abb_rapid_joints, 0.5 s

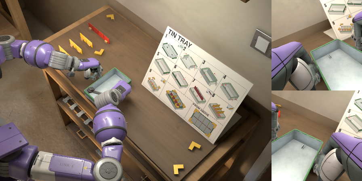R joints 106 54 -79 112 -131 51 -116, 586 -116 48, 12 30 -95, 98 14 17, 0, tips 21 44 80, 18 46 124, 6 44 74, -10 40 66. L joints 99 35 -71 113 34 -70 77, 577 11 49, 16 -29 -94, -98 5 -18, 0, tips 21 -44 80, 17 -47 124, 6 -44 74, -10 -40 66. Torso joints 329. Base. Camera 96 -785 1184, 39 45 -80, 74 -67 -1
T_ROB_R: MoveAbsJ [106.2,54.1,-78.9,112.1,-130.7,51.0,-116.1], vmax, fine, tool0;
T_ROB_R: g_MoveTo 0.0;
T_ROB_R: Set_thumb [21.1,44.1,80.2];
T_ROB_R: Set_index [17.5,45.8,123.9];
T_ROB_R: Set_middle [5.9,43.6,74.2];
T_ROB_R: Set_ring [-10.2,40.0,65.9];
T_ROB_L: MoveAbsJ [99.1,35.4,-71.3,112.8,33.7,-70.3,76.9], vmax, fine, tool0;
T_ROB_L: g_MoveTo 0.0;
T_ROB_L: Set_thumb [21.1,-43.9,80.3];
T_ROB_L: Set_index [17.4,-46.8,124.1];
T_ROB_L: Set_middle [5.9,-43.8,74.2];
T_ROB_L: Set_ring [-10.3,-40.4,66.0];
Set_torso [329.1];
Set_base [0.0,0.0,0.0];

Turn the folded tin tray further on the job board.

T_ROB_R: MoveAbsJ [106.1,54.0,-78.8,111.9,-130.0,50.0,-116.8], vmax, fine, tool0;
T_ROB_R: Set_thumb [21.9,44.0,80.7];
T_ROB_R: Set_index [17.4,46.8,124.5];
T_ROB_R: Set_middle [5.7,43.0,74.2];
T_ROB_L: MoveAbsJ [99.0,35.2,-71.2,112.7,33.9,-69.5,76.7], vmax, fine, tool0;
T_ROB_L: Set_thumb [20.9,-44.6,79.9];
T_ROB_L: Set_index [17.4,-48.5,124.3];
T_ROB_L: Set_middle [5.9,-43.5,74.6];
T_ROB_L: Set_ring [-10.2,-40.4,66.0];
Set_base [0.1,0.0,0.0];
